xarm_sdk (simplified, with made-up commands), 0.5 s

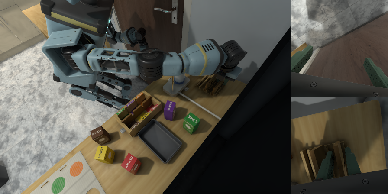R 734 -294 826, 17 15 -97, 68 -73 0, 24. L 319 252 631, 0 0 -100, 0 100 0, 110. Base. Camera 412 -752 1399, -11 58 -81, 99 -3 -15
right.set_servo_cartesian([734.3, -294.1, 825.8, 179.7, -13.3, 43.2])
right.set_gripper_position(188)
left.set_servo_cartesian([318.6, 252.2, 631.3, 180.0, -0.1, -179.9])
left.set_gripper_position(850)
base.move(0.0, 0.0, 0.0)

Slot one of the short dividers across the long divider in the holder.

right.set_servo_cartesian([734.3, -294.3, 826.8, 179.7, -13.3, 43.2])
right.set_gripper_position(0)
base.move(0.1, 0.3, 0.0)
